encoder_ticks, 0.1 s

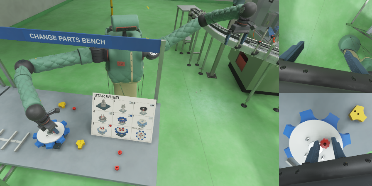R joints 99 69 -98 99 -76 93 -109, 725 -487 119, -15 13 -98, 65 76 0, 33. L joints 35 119 -11 98 119 -112 2, 418 738 514, 0 0 -100, 0 -100 0, 110. Torso joints 582. Base. Camera 1390 -73 970, -74 12 -66, 14 99 3
3180,2830,929,3174,1183,3108,807,33,2446,3404,1924,3160,3405,779,2067,110,582,0,0,2048

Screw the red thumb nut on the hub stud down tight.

3180,2835,936,3211,1111,3101,682,33,2446,3404,1924,3160,3405,779,2067,110,582,0,0,2048
